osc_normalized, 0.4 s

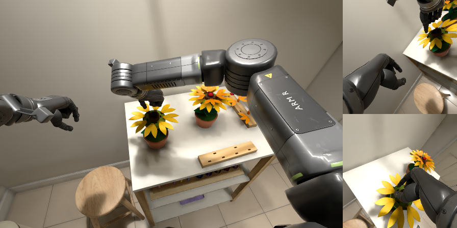R 554 -46 1017, 20 15 -97, 43 -90 -5, 5, tips 15 32 125, 15 61 126, 7 44 74, -10 41 66, -21 39 59. L 476 204 1065, 9 -5 -99, -90 43 -10, 10, tips 15 -29 125, 15 -64 126, 7 -44 74, -10 -40 66, -22 -39 59. Base. Head -14 46. Camera 73 -18 1455, 67 -17 -72, -25 -97 0

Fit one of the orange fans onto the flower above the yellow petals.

[-0.022, -0.102, 0.219, 0.103, 0.055, 0.060, 0.88, 0.000, 0.000, 0.000, 0.000, 0.000, 0.000, 0.000, 0.000, 0.000, 0.000, 0.000, 0.000, 0.000, 0.000, 0.000, 0.001, 0.003, -0.001, 0.000, 0.000, 0.000, 0.81, 0.000, 0.000, 0.000, 0.000, 0.000, 0.000, 0.000, 0.000, 0.000, 0.000, 0.000, 0.000, 0.000, 0.000, 0.000, 0.000, 0.000, 0.000, 0.000, 0.000]
